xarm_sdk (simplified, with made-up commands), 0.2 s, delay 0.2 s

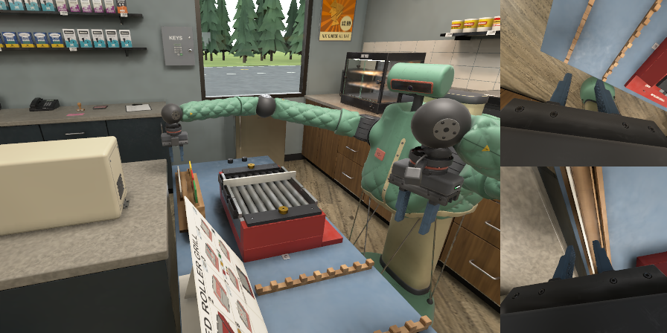R 1036 -311 148, 0 0 -100, -100 1 0, 32. L 582 536 282, 0 0 -100, 24 -97 0, 42. Base. Camera 1038 898 613, -26 -88 -40, -96 28 0
right.set_servo_cartesian([1036.2, -311.5, 147.7, 180.0, 0.0, -90.6])
right.set_gripper_position(249)
left.set_servo_cartesian([581.7, 535.7, 281.8, 179.9, 0.1, 14.0])
left.set_gripper_position(323)
base.move(0.0, 0.0, 0.0)

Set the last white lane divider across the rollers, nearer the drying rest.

right.set_servo_cartesian([1038.0, -307.3, 82.0, 180.2, 0.2, -90.5])
right.set_gripper_position(155)
left.set_servo_cartesian([582.5, 535.7, 281.3, 179.9, 0.1, 14.0])
